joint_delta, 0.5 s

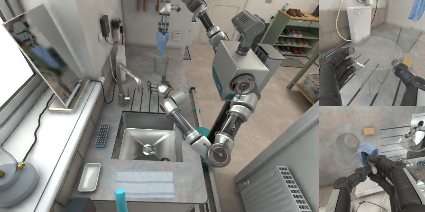R joints 137 33 -112 73 -47 101 132, 522 -182 398, 0 15 -99, 3 99 15, 5, tips 0 -10 144, 23 1 144, 0 13 147, -23 1 144. L joints 47 55 -48 118 -96 31 -102, 548 92 159, 51 -82 -26, -85 -53 0, 76, tips 0 51 145, 23 -42 146, 0 -42 146, -23 -41 146. Torso joints 666. Base. Camera 558 894 780, -4 -70 -71, -100 -2 7

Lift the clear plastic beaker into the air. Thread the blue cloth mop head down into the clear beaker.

R475341525394537480556495t500508497i500500500m500486495r500500500 L500500500501499500501485t500485500i500509499m500509499r500507499 B500500500
